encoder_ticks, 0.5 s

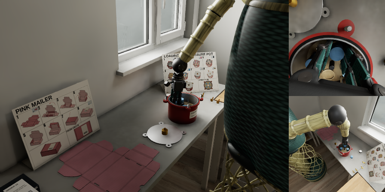R joints 110 18 26 103 -74 -28 1, 700 -137 112, 3 5 -100, 90 -44 0, 34. Torso joints 837. Base. Camera -343 756 810, 76 -49 -44, -54 -84 0
3304,2251,2338,3220,1204,1730,2056,34,837,0,0,2048

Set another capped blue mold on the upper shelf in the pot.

3302,2251,2337,3219,1203,1732,2055,44,837,0,0,2048
